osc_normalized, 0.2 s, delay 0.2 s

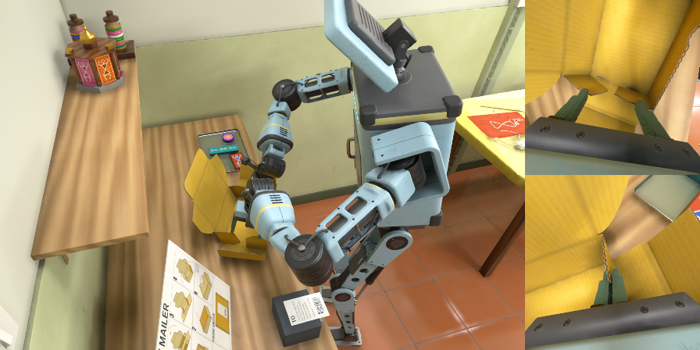R 468 -26 46, 52 -16 -84, -21 -98 6, 3. L 431 200 90, 23 0 -97, -97 -1 -23, 83. Base. Camera 297 1010 1095, 7 -74 -67, -100 -9 0

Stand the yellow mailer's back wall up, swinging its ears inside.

[-0.004, -0.005, -0.007, 0.012, -0.008, -0.004, 1.00, 0.000, 0.000, 0.000, 0.000, 0.000, 0.000, -0.53, 0.000, 0.000, 0.000]
